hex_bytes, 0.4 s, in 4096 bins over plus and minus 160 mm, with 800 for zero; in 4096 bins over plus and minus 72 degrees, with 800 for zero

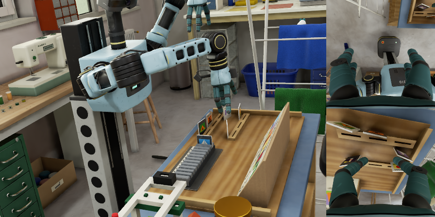R 162 476 1255, 13 99 -4, 27 0 96, 53, tips 19 -34 131, 19 34 132, -19 92 115, -19 -92 115. L 115 250 1585, 0 100 0, -41 0 -91, 112, tips 19 66 131, 19 -66 131, -19 -66 131, -19 66 131. Base. Camera 560, -4 35 94, 99 12 0

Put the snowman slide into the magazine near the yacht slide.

8079F38088447F49E58838008008008008008008008008008008008008007F7801800800800000800800800800800800800800800800800800800800800
